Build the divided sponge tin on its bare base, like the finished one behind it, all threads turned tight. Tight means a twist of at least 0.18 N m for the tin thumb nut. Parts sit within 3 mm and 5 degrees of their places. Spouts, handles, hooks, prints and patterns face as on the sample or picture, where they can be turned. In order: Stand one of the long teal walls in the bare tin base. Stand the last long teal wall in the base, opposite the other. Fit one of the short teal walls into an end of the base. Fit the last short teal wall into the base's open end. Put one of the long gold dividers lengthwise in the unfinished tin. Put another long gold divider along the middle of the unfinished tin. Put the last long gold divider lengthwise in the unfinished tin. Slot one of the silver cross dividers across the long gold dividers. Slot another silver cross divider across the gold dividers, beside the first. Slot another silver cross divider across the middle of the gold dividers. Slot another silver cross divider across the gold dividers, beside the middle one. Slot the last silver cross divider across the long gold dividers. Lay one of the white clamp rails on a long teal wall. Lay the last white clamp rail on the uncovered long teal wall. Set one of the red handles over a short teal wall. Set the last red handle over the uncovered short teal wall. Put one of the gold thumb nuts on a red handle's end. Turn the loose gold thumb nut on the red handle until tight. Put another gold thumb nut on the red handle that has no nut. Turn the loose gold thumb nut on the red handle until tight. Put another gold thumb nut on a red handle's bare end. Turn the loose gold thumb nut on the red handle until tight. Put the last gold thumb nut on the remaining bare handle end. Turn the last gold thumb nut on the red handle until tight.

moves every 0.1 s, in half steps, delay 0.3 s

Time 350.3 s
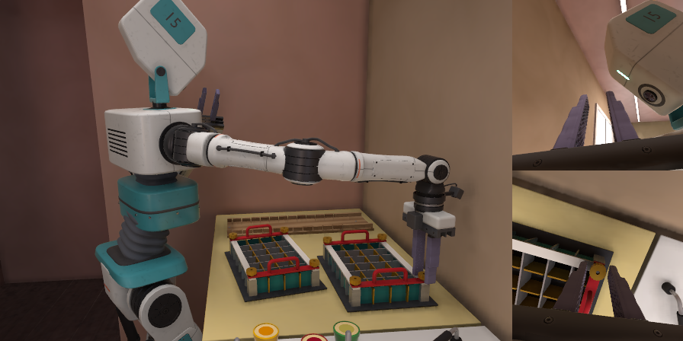C512 R599620465500600500542500409035e526544453 L466506562527425439404486474030e400613615

R500500500500392500500
R500498500500394500500
R500500500500394500500
R500500500500392502500
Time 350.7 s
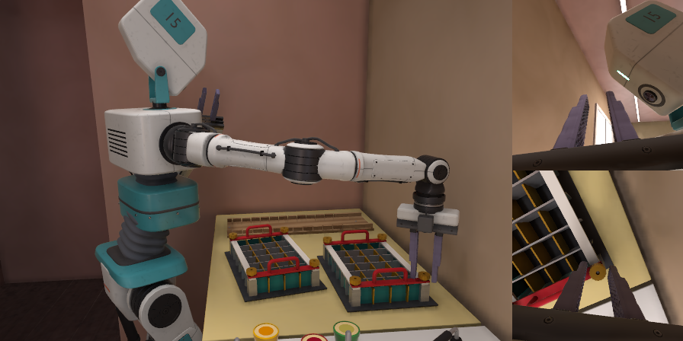C512 R600620465500600500595499469035e526544453 L466506562527425439404486474030e400613615

R500500500500392502500
R500500502500398500483
R500500500500434500500
R500500500500472500500
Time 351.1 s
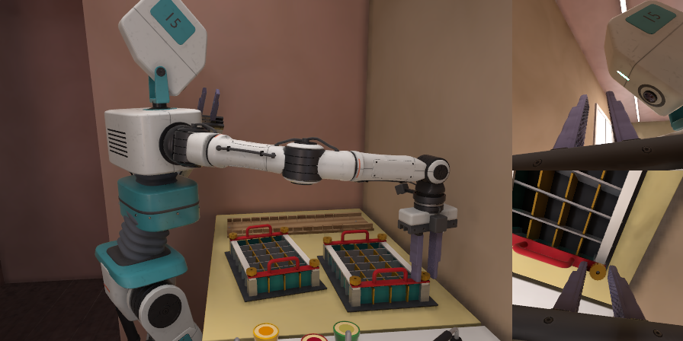C512 R600620465500600500588500547035e526544453 L466506562527426439404486474030e400613615

hold
hold
hold
hold
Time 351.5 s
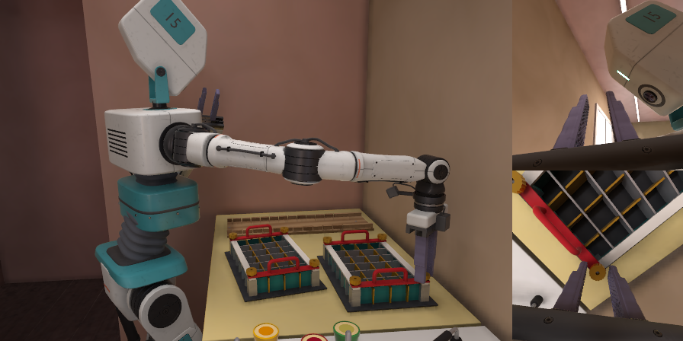C512 R600620465500600500570500572025e526544453 L466506562527426439404486474030e400613615

hold
R500500498500544500490
R500500498500588500500
R500500498500604500500
R500500498500604500500
R500500498500604500500e500494500
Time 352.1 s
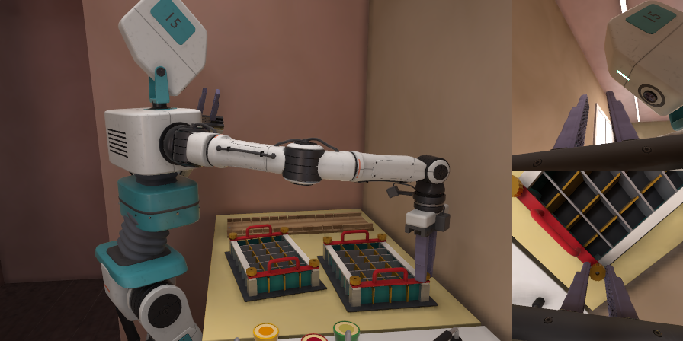C512 R600620465500600500584500554025e526545453 L466506562527425439404486474030e400613615

R500500498500604500500
R500500498500604500500
R498500498500604500500
R498500500500604500500
